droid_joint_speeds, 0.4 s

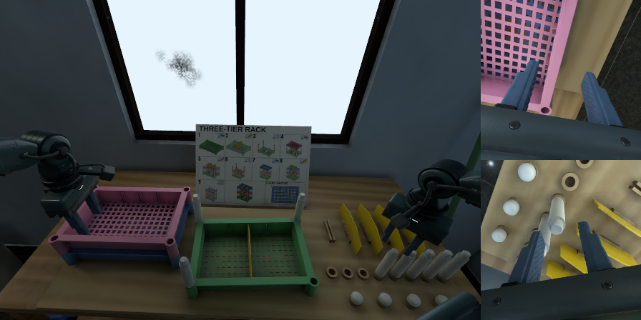R joints 92 103 -115 111 -99 69 -102, 276 -507 168, 1 0 -100, 93 36 1, 40. L joints 99 21 -124 64 -68 67 -77, 581 175 215, 0 0 -100, -92 39 0, 50. Torso joints 482. Base. Head -22 37. Camera 110 -32 664, 75 -29 -60, -37 -93 0

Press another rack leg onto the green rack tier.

[-0.02, 0.03, -0.02, 0.00, -0.01, -0.04, -0.03, 0.64, 0.00, 0.00, 0.00, 0.01, 0.00, 0.00, 0.01, 0.54, 0.000, 0.000, 0.000, 0.000, 0.00, 0.00]
